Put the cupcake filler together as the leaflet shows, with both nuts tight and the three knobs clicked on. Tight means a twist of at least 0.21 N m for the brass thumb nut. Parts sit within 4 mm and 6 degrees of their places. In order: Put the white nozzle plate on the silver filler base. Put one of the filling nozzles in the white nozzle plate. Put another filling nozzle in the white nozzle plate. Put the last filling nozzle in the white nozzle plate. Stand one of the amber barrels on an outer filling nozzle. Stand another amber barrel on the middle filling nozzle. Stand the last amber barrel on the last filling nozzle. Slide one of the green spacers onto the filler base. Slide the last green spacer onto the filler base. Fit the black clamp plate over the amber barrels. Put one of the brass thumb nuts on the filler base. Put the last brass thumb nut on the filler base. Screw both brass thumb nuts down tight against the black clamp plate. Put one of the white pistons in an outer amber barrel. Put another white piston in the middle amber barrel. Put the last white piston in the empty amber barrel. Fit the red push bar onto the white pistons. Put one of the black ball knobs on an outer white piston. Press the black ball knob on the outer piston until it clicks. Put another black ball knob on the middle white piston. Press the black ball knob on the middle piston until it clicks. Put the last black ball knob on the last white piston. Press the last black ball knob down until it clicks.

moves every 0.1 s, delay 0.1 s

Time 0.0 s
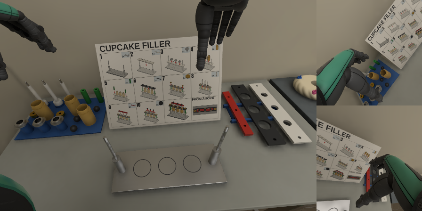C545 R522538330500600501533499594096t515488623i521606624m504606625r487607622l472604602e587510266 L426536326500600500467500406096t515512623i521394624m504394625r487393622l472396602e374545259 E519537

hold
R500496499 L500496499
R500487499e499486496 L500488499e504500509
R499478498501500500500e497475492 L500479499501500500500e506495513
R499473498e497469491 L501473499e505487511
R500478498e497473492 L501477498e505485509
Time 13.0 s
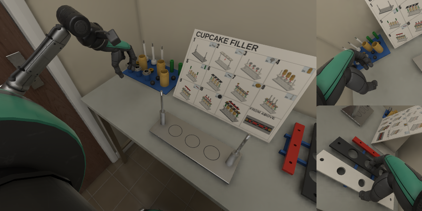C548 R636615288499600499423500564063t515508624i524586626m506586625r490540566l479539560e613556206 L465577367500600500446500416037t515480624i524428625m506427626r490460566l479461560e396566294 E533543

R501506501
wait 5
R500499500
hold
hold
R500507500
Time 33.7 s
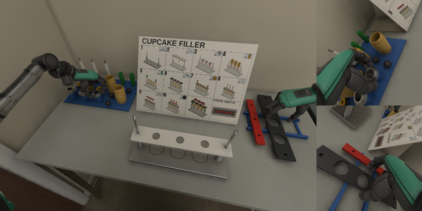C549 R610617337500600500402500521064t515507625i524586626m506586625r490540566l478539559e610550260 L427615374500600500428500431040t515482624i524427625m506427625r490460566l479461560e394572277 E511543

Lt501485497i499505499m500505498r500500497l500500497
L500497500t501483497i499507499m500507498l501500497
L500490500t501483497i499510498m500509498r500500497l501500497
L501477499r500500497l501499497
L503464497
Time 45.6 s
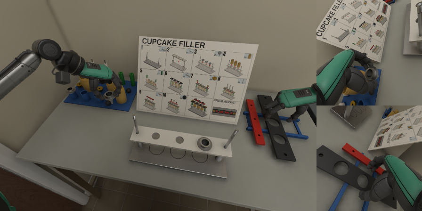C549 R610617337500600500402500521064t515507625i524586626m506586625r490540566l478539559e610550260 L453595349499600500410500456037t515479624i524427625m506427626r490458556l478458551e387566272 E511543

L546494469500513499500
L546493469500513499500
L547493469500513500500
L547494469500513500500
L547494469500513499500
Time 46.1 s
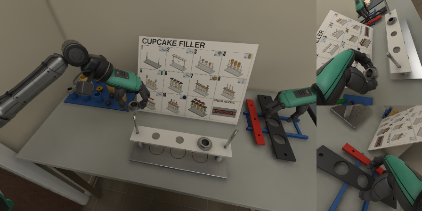C549 R610617337500600500402500521064t515507625i524586626m506586625r490540566l478539559e610550260 L478592333500600501402500479037t515479624i524427625m506427626r490458556l478458551e395571279 E511543

L546493469500513499500
L545493470500512500500
L544494471499512500500
L538497474500511499500
L529503480500508499500
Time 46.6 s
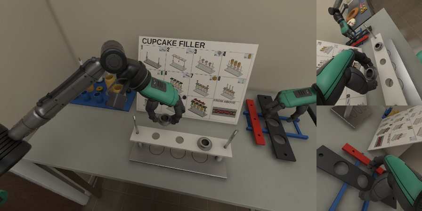C549 R610617337500600500402500521064t515507625i524586626m506586625r490540566l478539559e610550260 L502589317499600500400499502037t515479624i524427625m506427626r490458556l478458551e411577288 E511543

L519509487500505500500
L509513493
L503511497500501499500
L500505500
hold
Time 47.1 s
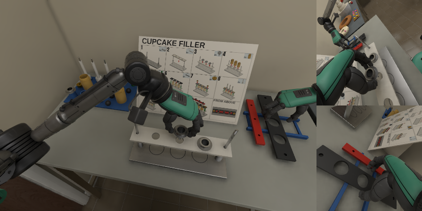C549 R610617337500600500402500521064t515507625i524586626m506586625r490540566l478539559e610550260 L511594311500600500401500511037t515479624i524427625m506427626r490458556l478458551e417580289 E511543

L499500500
hold
L500504499
L500513498
L500518498501500501500
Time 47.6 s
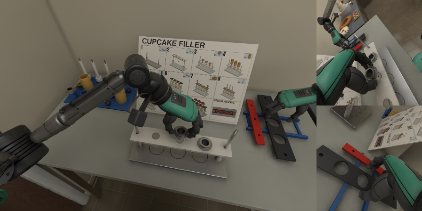C549 R610617337500600500402500521064t515507625i524586626m506586625r490540566l478539559e610550260 L511595311500600500401500511037t515479624i524427625m506427626r490458556l478458551e417580289 E511543

L500516499
L500512499
L500508499
L500504500
hold
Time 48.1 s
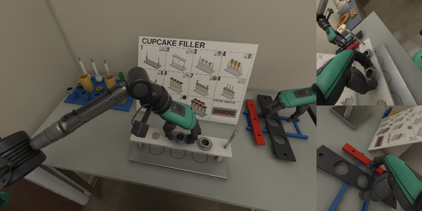C549 R610617337500600500402500521064t515507625i524586626m506586625r490540566l478539559e610550260 L511602310499600501401499511037t515479624i524427625m506427626r490458556l478458551e415582286 E511543

L500501500
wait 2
Lt500492498i500504499m500505498
Lt500500501i500501500m500501500
Lt500501500i500499500m500499500
Lt500501500i500498500m500498500
Lt500502500i500498500m500498500
R500499500 Lt500503500i500497500m500497500
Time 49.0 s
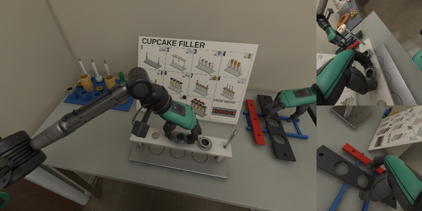C549 R610617337500600500402500521064t515507625i524586626m506586625r490540566l478539559e610550260 L511602310499600501401499511040t515481624i524426625m506426626r490458556l478458551e415582286 E511543

Lt500507500i499493500m500493500r500500503l501502502
Lt500508500i500495500m500492500r500501504l501503503
Lt500508500i500497500m500494499r501503504l500502505
Lt500506500r500501505
L499497499l500500503
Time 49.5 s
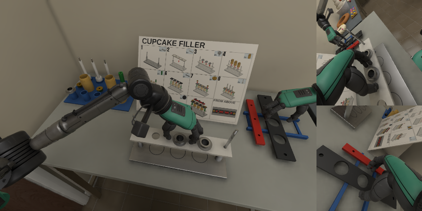C549 R610617337500600500402500521064t515507625i524586626m506586625r490540566l478539559e610549260 L511602310499600501401499511054t515487624i524420625m506418625r490459560l478461554e415582286 E511543

L499490499t500502500m500502500r500500504
L500477500t500499500m500500501r500500504l501500503
L500462501t500491500i500503500m500502500r500500502l501500502
L498452502t500497500i500501500m500502500r500500501l501500502
L494447504t500495500i500502500m500503500
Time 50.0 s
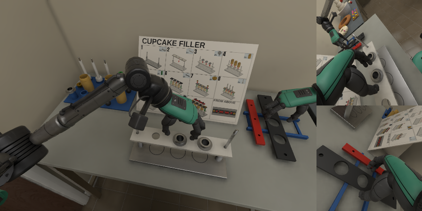C549 R610617337500600500402500521064t515507625i524586626m506586625r490540566l478539559e610549260 L511593310500600501401500511055t515488624i524420625m506418625r490460566l479461559e417580289 E511543

L486453508500499500500t500501500i500499500m500501500
L477466513500497500500
L471481517499492500500
L468494520499487500500i500499500
L464504522499484500500
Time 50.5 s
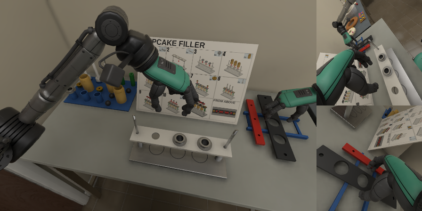C549 R610617337500600500402500521064t515507625i524586626m506586625r490540566l478539559e610549260 L503573315500600501400500505051t515486624i524420625m506420625r490460566l479461560e415572295 E511543

L459512525500483500500
L454515527500484501500
L453516528500485501500
L453516529500485500500
L453517529500484500500
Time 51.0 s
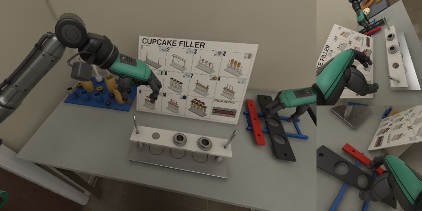C549 R610617337500600500402500521064t515507625i524586626m506586625r490540566l478539559e610549260 L481578329500600500403500476052t515486624i524420625m506420625r490460566l479461560e397569283 E511543

L453516529500484500500
L453516528500485501500
L452516528500485501500
L452516528500485501500
L453516528500485500500
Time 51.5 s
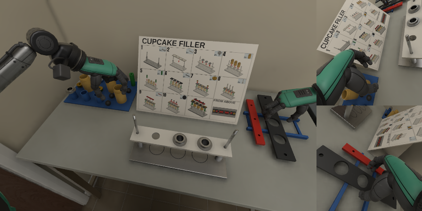C549 R610617337500600500402500521064t515507625i524586626m506586625r490540566l478539559e610549260 L455586344500600500413500450052t515486624i524420625m506420625r490460566l479461560e385565271 E511543

L453516529500485500500
L453516529500484501500
L453516528501484501500
L453516528501485501500
L453516528500485501500
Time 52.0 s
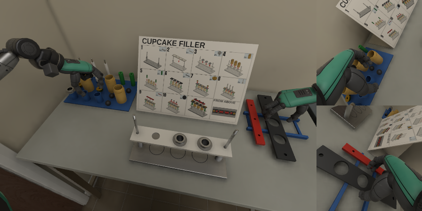C549 R610617337500600500402500521064t515507625i524586626m506586625r490540566l478539559e610549259 L430595359500600500431500428052t515486624i524420625m506420625r490460566l479461560e382563267 E511543

L453515529500485501500
L453516529500485501500
L455515528501485500500
L458514527501486500500
L467513521500489501500
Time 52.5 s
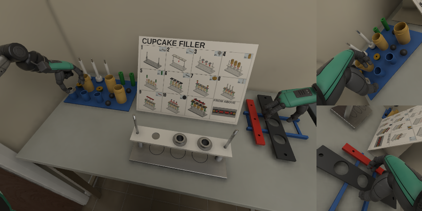C549 R610617337500600500402500521064t515507625i524586626m506586625r490540566l478539559e610549259 L405603374501600500453500412052t515486624i524420625m506420625r490460566l479461560e385565271 E511543

L480511513500493501500
L491507506501496501500
hold
L500500501
hold
